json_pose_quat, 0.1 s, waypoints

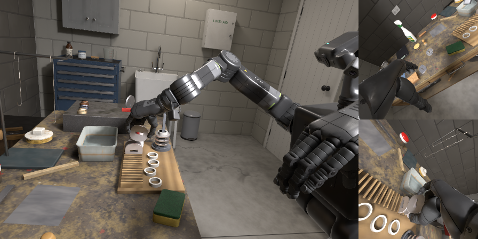R 643 -171 115, 9 -36 -93, 98 -13 14, 36, tips 15 12 125, 15 81 126, 6 45 63, -10 42 57, -22 41 51. L 380 282 238, 0 0 -100, -100 0 0, 96, tips 15 12 123, 21 -106 124, 4 -106 125, -13 -107 122, -28 -104 102. Base. Camera 657 542 411, -19 -93 -32, -98 16 12
{"right": {"position": [0.643, -0.171, 0.115], "rotation": [0.168, 0.748, 0.637, -0.087], "gripper": 0.036, "thumb": [0.015, 0.012, 0.125], "index": [0.015, 0.081, 0.126], "middle": [0.006, 0.045, 0.063], "ring": [-0.010, 0.042, 0.057], "little": [-0.022, 0.041, 0.051]}, "left": {"position": [0.380, 0.282, 0.238], "rotation": [0.001, 0.706, -0.708, 0.001], "gripper": 0.096, "thumb": [0.015, 0.012, 0.123], "index": [0.021, -0.106, 0.124], "middle": [0.004, -0.106, 0.125], "ring": [-0.013, -0.107, 0.122], "little": [-0.028, -0.104, 0.102]}, "base": [0.000, 0.000, 0.000]}

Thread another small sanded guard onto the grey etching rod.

{"right": {"position": [0.619, -0.198, 0.155], "rotation": [0.134, 0.845, 0.513, 0.070], "gripper": 0.021, "thumb": [0.016, 0.031, 0.122], "index": [0.017, 0.063, 0.123], "middle": [0.006, 0.045, 0.064], "ring": [-0.009, 0.041, 0.057], "little": [-0.021, 0.041, 0.051]}, "left": {"rotation": [0.000, 0.707, -0.708, 0.001]}, "base": [0.000, 0.001, 0.000]}
